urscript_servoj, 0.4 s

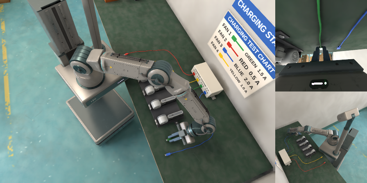R joints -34 74 -24 55 -5 86 138, 615 138 23, -29 -61 -74, 90 -43 0, 11. Torso joints 480. Base. Camera 592 -161 991, -30 32 -90, 65 76 6
servoj([-0.5980, 1.2855, -0.4188, 0.9548, -0.0874, 1.4949, 2.4015])
rq_move(229)
set_torso([0.480])
set_base([0.000, 0.000, 0.0000])

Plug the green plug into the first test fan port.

servoj([-0.5899, 1.1861, -0.3428, 0.9377, -0.0650, 1.5215, 2.2253])
rq_move(254)
set_base([0.000, 0.000, -0.0003])
